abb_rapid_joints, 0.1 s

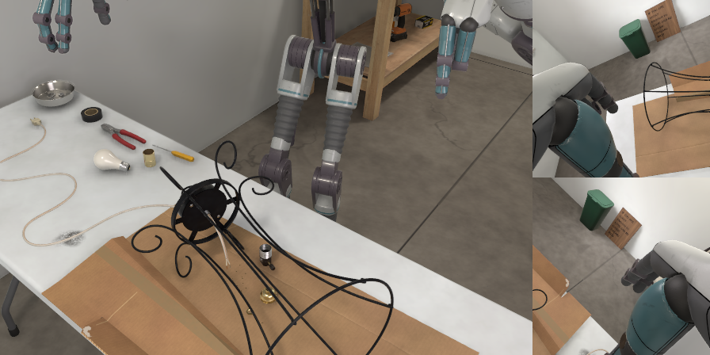R joints 106 47 -59 102 -117 93 -134, 775 -226 1269, 0 0 -100, 100 1 0, 118, tips 21 -11 153, 30 127 154, 6 127 154. L joints 79 60 -21 106 64 -100 26, 693 438 1272, 1 -2 -100, -100 -1 -1, 79, tips 22 12 152, 22 -121 154, 8 -54 93. Torso joints 493. Camera 1541 466 1667, -73 -30 -61, -38 92 0
T_ROB_R: MoveAbsJ [106.4,47.3,-59.4,101.8,-116.8,93.0,-134.2], vmax, fine, tool0;
T_ROB_R: g_MoveTo 117.7;
T_ROB_R: Set_thumb [21.4,-11.0,152.6];
T_ROB_R: Set_index [29.9,126.6,154.5];
T_ROB_R: Set_middle [5.7,127.5,154.5];
T_ROB_L: MoveAbsJ [79.2,59.7,-20.8,106.3,63.8,-99.9,26.1], vmax, fine, tool0;
T_ROB_L: g_MoveTo 79.3;
T_ROB_L: Set_thumb [21.7,12.2,152.3];
T_ROB_L: Set_index [21.9,-120.9,154.2];
T_ROB_L: Set_middle [8.4,-54.1,93.4];
Set_torso [493.2];

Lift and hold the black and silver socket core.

T_ROB_R: MoveAbsJ [107.1,43.9,-61.1,102.3,-118.1,94.5,-132.8], vmax, fine, tool0;
T_ROB_R: g_MoveTo 100.5;
T_ROB_R: Set_thumb [21.4,-1.0,153.6];
T_ROB_R: Set_index [29.9,116.6,154.5];
T_ROB_R: Set_middle [5.8,117.5,154.5];
T_ROB_L: MoveAbsJ [76.1,60.0,-19.2,106.8,64.1,-97.4,28.0], vmax, fine, tool0;
T_ROB_L: g_MoveTo 64.8;
T_ROB_L: Set_thumb [21.7,1.2,153.3];
T_ROB_L: Set_index [21.9,-108.9,154.2];
T_ROB_L: Set_middle [8.4,-54.0,93.3];
